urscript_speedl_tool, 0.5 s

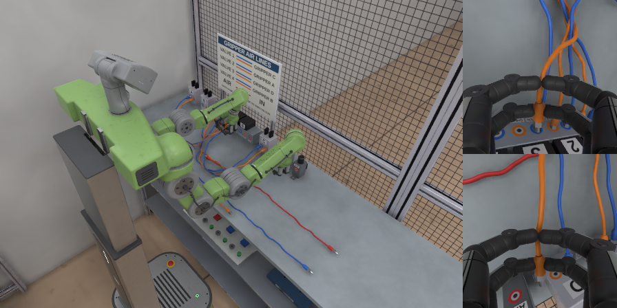R 208 1140 1137, -22 93 30, -44 -37 82, 0, tips 19 -8 132, 18 6 130, -18 11 129, -18 -12 130. L -37 1137 1413, -33 93 17, -76 -37 53, 0, tips 19 9 129, 18 -6 129, -18 -12 129, -18 11 128. Base. Camera 1217, 0 68 73, 100 -1 0

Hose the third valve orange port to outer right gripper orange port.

speedl(in_tool([-0.038, 0.018, 0.074, 0.01, 0.15, -0.35]), a=5) # right
rq_move(255) # right
set_thumb([0.000, 0.000, 0.000]) # right
set_index([0.000, 0.000, 0.000]) # right
set_middle([0.000, 0.000, 0.000]) # right
set_ring([0.000, 0.000, 0.000]) # right
speedl(in_tool([-0.045, -0.028, 0.060, -0.05, -0.16, 0.39]), a=5) # left
rq_move(255) # left
set_thumb([0.000, 0.000, 0.000]) # left
set_index([0.000, 0.000, 0.000]) # left
set_middle([0.000, 0.000, 0.000]) # left
set_ring([0.000, 0.000, 0.000]) # left
set_base([0.000, 0.000, 0.000])
